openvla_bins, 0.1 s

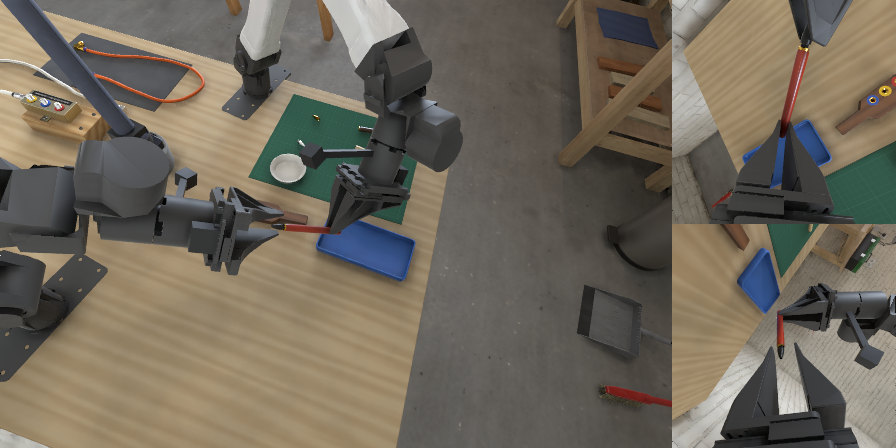R -88 -2 492, 87 13 47, 28 -92 -27, 27. L -5 3 548, -32 84 43, -48 -54 69, 10. Camera 585, 8 -48 -87

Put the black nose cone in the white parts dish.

128 128 128 160 131 154 91 128 128 128 128 128 128 17
